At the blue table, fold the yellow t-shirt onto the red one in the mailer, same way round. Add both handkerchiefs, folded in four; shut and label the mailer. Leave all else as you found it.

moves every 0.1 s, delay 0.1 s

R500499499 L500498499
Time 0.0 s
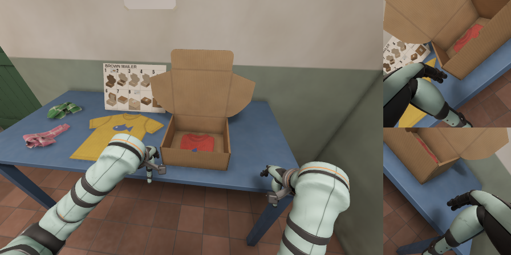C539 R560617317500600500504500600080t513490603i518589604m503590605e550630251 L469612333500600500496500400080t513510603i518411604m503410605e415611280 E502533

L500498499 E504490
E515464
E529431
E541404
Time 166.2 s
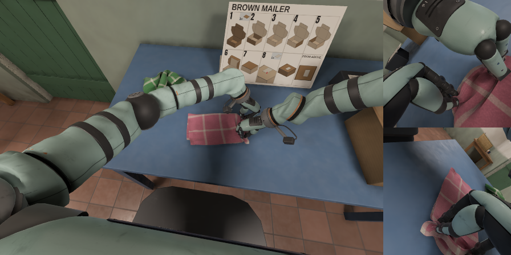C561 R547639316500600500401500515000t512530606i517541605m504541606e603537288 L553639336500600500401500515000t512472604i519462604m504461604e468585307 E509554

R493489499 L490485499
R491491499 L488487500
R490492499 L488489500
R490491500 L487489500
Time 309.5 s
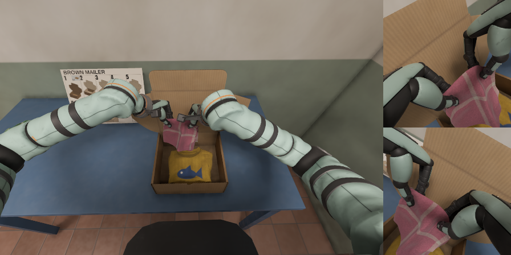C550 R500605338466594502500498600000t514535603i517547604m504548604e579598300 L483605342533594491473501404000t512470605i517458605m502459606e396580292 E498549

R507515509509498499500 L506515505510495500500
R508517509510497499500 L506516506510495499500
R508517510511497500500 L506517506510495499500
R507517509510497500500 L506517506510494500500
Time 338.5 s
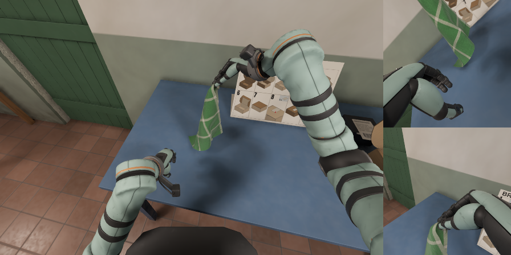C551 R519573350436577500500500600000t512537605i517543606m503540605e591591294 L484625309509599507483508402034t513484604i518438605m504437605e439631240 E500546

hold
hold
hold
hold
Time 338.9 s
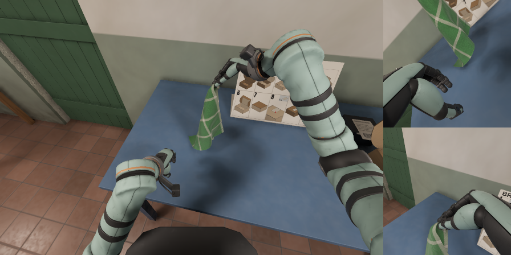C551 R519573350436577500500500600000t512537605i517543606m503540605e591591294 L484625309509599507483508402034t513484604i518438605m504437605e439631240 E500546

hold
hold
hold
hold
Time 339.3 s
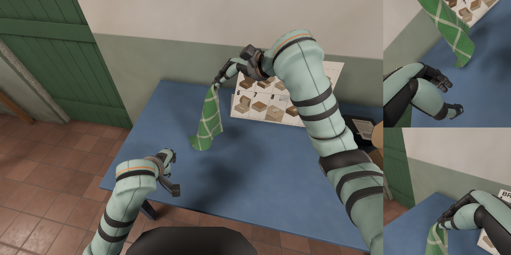C551 R519573350436577500500500600000t512537605i517543606m503540605e591591294 L484625309509599507483508402034t513484604i518438605m504437605e439631240 E500546

hold
hold
hold
hold
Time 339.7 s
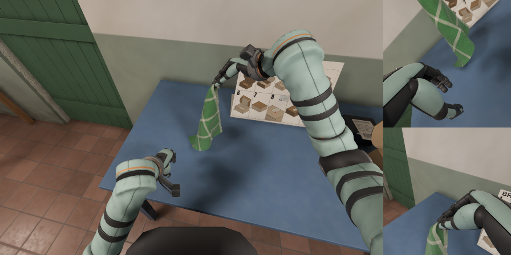C551 R519573350436577500500500600000t512537605i517543606m503540605e591591294 L484625309509599507483508402034t513484604i518438605m504437605e439631240 E500546

hold
hold
hold
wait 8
R498497499500502500500 L503497500501501502500t500502500i500497500m500498500
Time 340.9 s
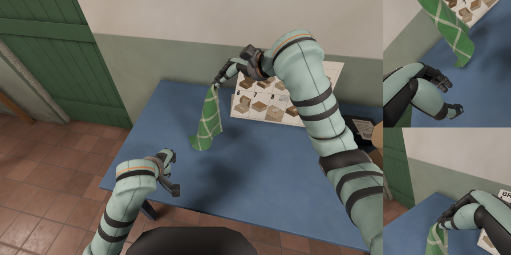C551 R519573350436577500500500600000t512537605i517543606m503540605e591591294 L484625309509599507483508402034t513484604i518438605m504437605e439631240 E500546

R497496499500504500500 L507496502502501505500t500504500i500496500m500496500e501498513
R496495499500505501500 L510495504502502507500e499497521
R494494500500506501500 L512494505503502508500t500502500e501496525
R493494500501506501500 L513494505503502509500e504495525
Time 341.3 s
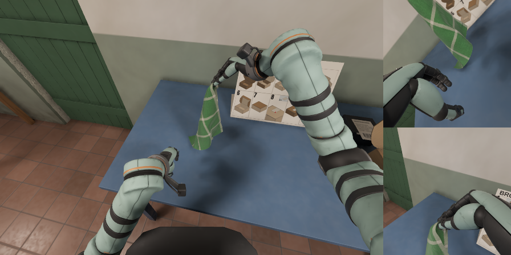C551 R518572350435576503505500600000t512537605i517543606m503540605e591590295 L486624310502600509481509402040t513487604i518434605m504434605e439630245 E500546

R494493499501506501500 L513493505503503509500e510495521
R494494499500506500500 L514493505503503509500e514495517
R494494499500507500500 L514494505502503509500e515495515
R494493499501507501500 L513494505502503509500
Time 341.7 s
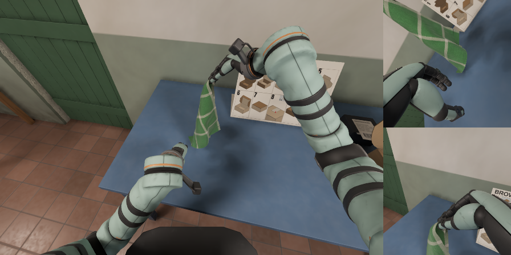C551 R516570351435576510514500599000t512537605i517543606m503540605e588588297 L492622313488598513476510404042t513488604i518434605m504433605e443628254 E500546

R493494499501506501500 L513493505503503509500
R493494499500506501500 L514493504503502509500
R493493500500507501500 L514494504503502509500e510492517
R493494499500507500500 L513494505503503509500e506490522
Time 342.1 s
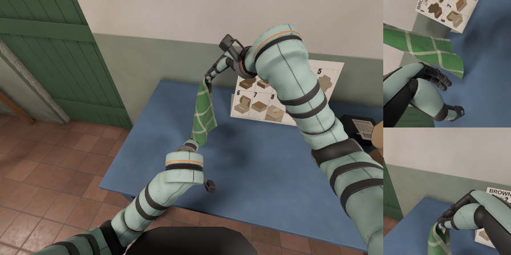C551 R513568351435574517524499597000t512537605i517543606m503540605e586586299 L498620316475595517471510405042t513488604i518434605m504433605e451626259 E500546

R493494499501506500500 L512494506503503509500e506489522
R493494500501506501500 L513494506503503509500e507488521
R493494500500507501500 L513494506503503509500e507487521
R493495499500507501500 L512494507502503509500e506486521
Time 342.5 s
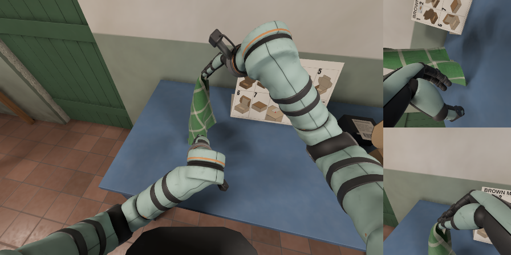C551 R510566352437574524534499594000t512537605i517543606m503540605e582584301 L503618319462589523465509407042t513488604i518434605m504433605e454621269 E500546

R493495499501506501500 L511494508502503509500e506485522
R492495499501506500500 L511493509503503508500e506484522
R492497499500507500500 L511493510503502508500e506483522
R492496500500507501500 L511494510503502509500e506481521
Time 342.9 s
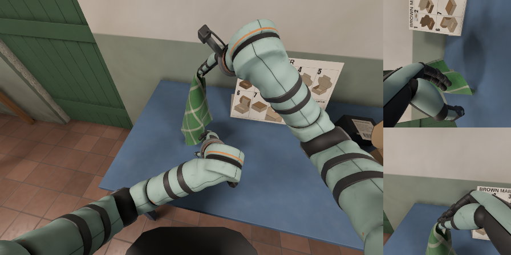C551 R507564352439573530543499590000t512537605i517543606m503540605e578582304 L508615323450582528460507409042t513488604i518434605m504433605e457615278 E500546

R492496500500506501500 L511494510502503509500e506481521
R492496499501506501500 L511494510502503509500e506479521
R492496499501507501500 L510494510503503509500e506478520
R492496499500507500500 L510493510503503508500e506476520
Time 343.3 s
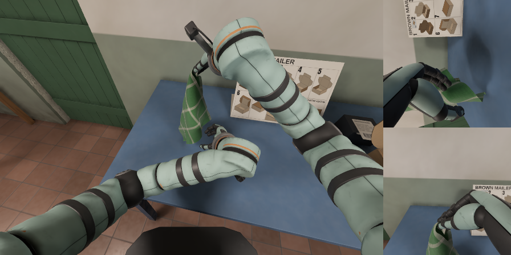C551 R504563353441572537552499585000t512537605i517543606m503540605e573580305 L513613329440573533456505410042t513488604i518434605m504433605e461606286 E500546

R492497499500506500500 L510493510502503508500e507475519
R492497500501506501500 L510494510502503508500e508474518
R493497500501506501500 L509495509502502507500e507474516
R494497499500504500500 L506495506502502506500e505479512
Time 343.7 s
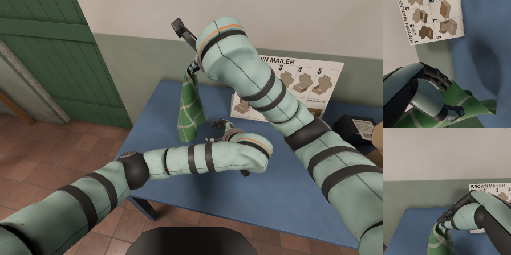C551 R501562354444571543560499580000t512537605i517543606m503540605e568579307 L518610334432563538452502412042t513488604i518434605m504433605e464596294 E500546

R496497499500503500500 L504496503501502504500e504484508
L502497501
hold
R499498498
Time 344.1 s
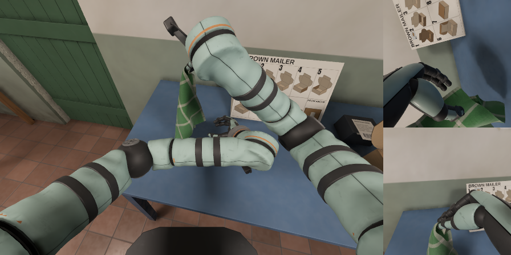C551 R500562354446571546564500577000t512537605i517543606m503540605e565578307 L520609336429557541450500413042t513488604i518434605m504433605e466590297 E500546

L499498499501500500500
hold
hold
hold
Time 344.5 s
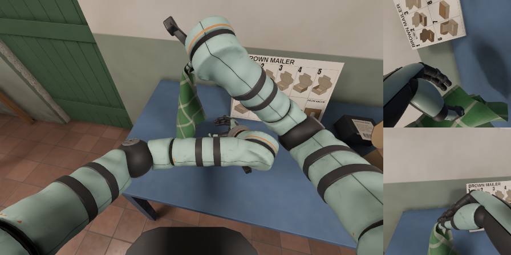C551 R499562354446571546564500577000t512537605i517543606m503540605e564578307 L520609336429557541450501413042t513488604i518434605m504433605e466590297 E500546

hold
hold
hold
hold
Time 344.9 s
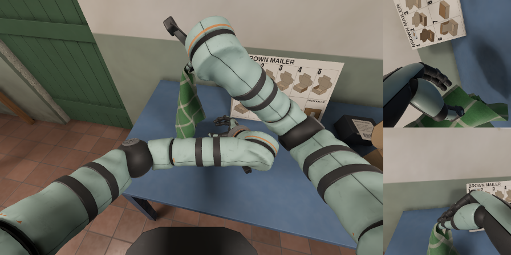C551 R500562354446571546564500577000t512537605i517543606m503540605e564578307 L520609336429557541450501413042t513488604i518434605m504433605e466590297 E500546

hold
hold
hold
hold
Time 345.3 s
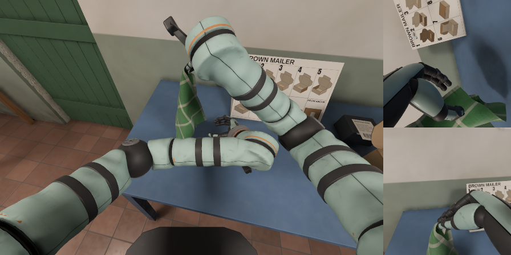C551 R500562354446571546564500577000t512537605i517543606m503540605e564578307 L520609336429557541450501413042t513488604i518434605m504433605e466590297 E500546

hold
hold
hold
hold
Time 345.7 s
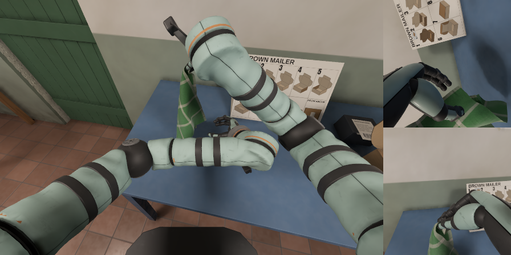C551 R500562354446571546564500577000t512537605i517543606m503540605e564578307 L520609336429557541450501413042t513488604i518434605m504433605e466590297 E500546

hold
hold
hold
hold
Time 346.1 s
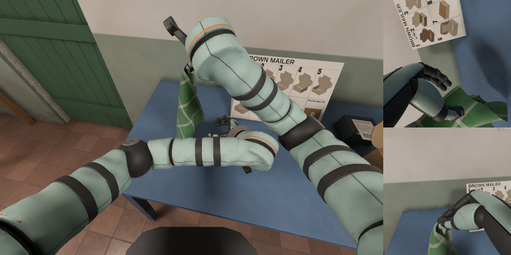C551 R500562354446571546564500577000t512537605i517543606m503540605e564578307 L520609336429557541450501413042t513488604i518434605m504433605e466590297 E500546

hold
hold
hold
hold
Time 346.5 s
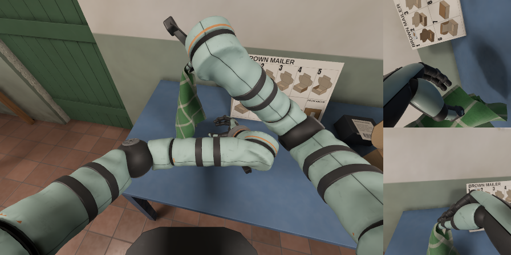C551 R500562354446571546564500577000t512537605i517543606m503540605e564578307 L520609336429557541450501413042t513488604i518434605m504433605e466590297 E500546

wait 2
L498502501502499499500
L497505504505498497500e497493506
L496506506508496496500e497490507
L495507508510495495500e498493505
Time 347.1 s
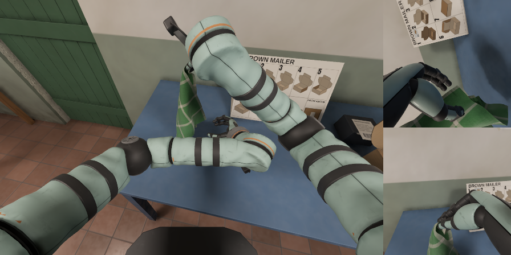C551 R500562354446571546564500577000t512537605i517543606m503540605e564578307 L520611338429557543452507412042t513488604i518434605m504433605e466588298 E500546

L496504510510496495500
L497499512508496496500
L497496513507497496500
L497495513507497496500
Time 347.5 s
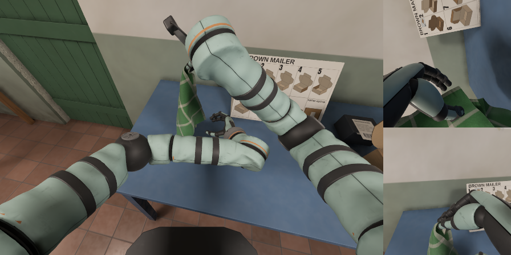C551 R500562354446571546564500577000t512537605i517543606m503540605e564578307 L518612343430555545459522411042t513488604i518434605m504433605e465586300 E500546

L496495513507497497500
L495496512507497497500
L493500510
L491503508501500499500
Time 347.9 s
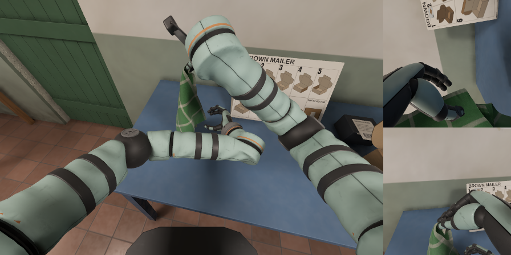C551 R500562354446571546564500577000t512537605i517543606m503540605e564578307 L517611349431554548465532412042t513488604i518434605m504433605e465584301 E500546

L490505506
L490505505
L492504504
L494503502
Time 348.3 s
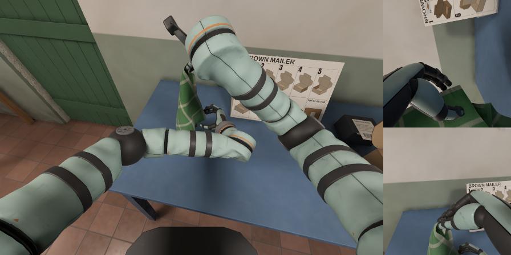C551 R500562354446571546564500577000t512537605i517543606m503540605e564578307 L513614353431554548465533412042t513488604i518434605m504433605e462584302 E500546

hold
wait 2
Lt500494500i500505500m500505500
hold
Li500505500m500505500
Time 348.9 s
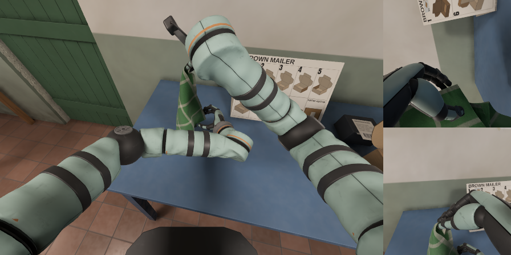C551 R500562354446571546564500577000t512537605i517543606m503540605e564578307 L512615353431554548465533412040t513487604i518435605m504434605e461584302 E500546

Lt500496500i500505500m500505500
Lt500496500i500505500m500505500
Lt500496500i500505500m500505500
Lt500496500i500505500m500506500
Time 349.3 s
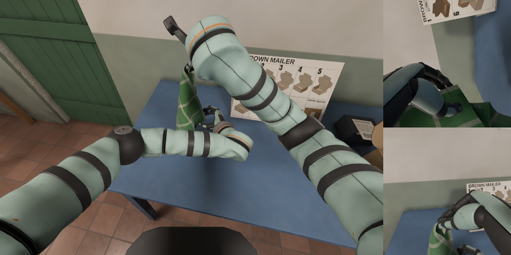C551 R500562354446571546564500577000t512537605i517543606m503540605e564578307 L512615353431554548465533412027t513481604i518441605m504441606e461584302 E500546

Lt500496500i500505500m500506500
Lt500496500i500505500m500506500
Lt500496500i500505500m500506500
Lt500496500i500505500m500506500
